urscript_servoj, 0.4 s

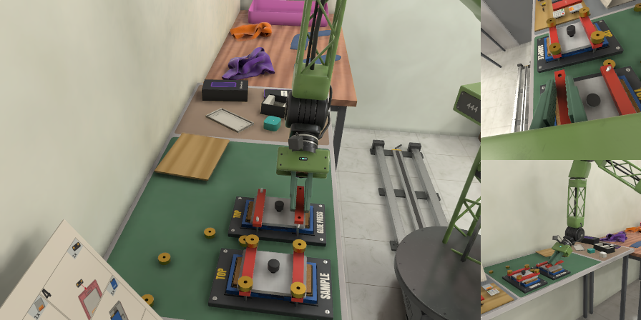R joints 6 52 124 109 54 4, 796 104 884, 38 73 -57, 89 -46 0, 17. Torso joints 708. Base. Camera 1140 674 1470, -29 -77 -57, -94 34 0
servoj([0.1119, 0.9061, 2.1708, 1.8986, 0.9441, 0.0725])
rq_move(212)
set_torso([0.708])
set_base([0.000, 0.000, 0.0000])

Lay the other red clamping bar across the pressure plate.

servoj([0.1112, 0.9218, 2.1678, 1.9083, 0.9477, 0.0572])
rq_move(226)
set_base([0.000, 0.000, -0.0001])
